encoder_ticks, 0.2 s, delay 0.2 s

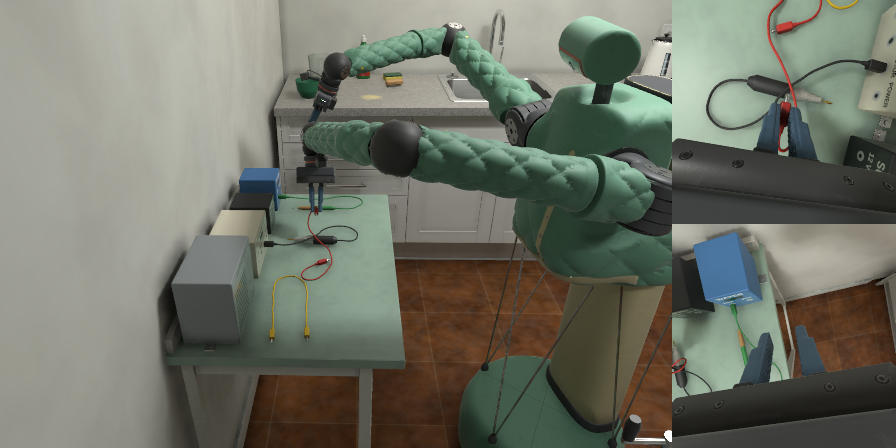R joints -10 107 15 115 -92 67 -135, 690 -579 245, 42 -9 -90, -21 -98 0, 28. L joints 104 -7 -109 79 -80 97 -19, 723 -251 101, 8 42 -90, 98 -19 0, 11. Torso joints 578. Camera 886 1072 816, -14 -85 -50, -98 17 -2
1930,3262,2213,3359,1004,2808,508,28,3237,1965,810,2946,1140,3149,1831,11,578

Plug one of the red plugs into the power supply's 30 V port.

1929,3263,2214,3359,1005,2807,508,28,3238,1956,806,2975,986,3025,1432,0,578
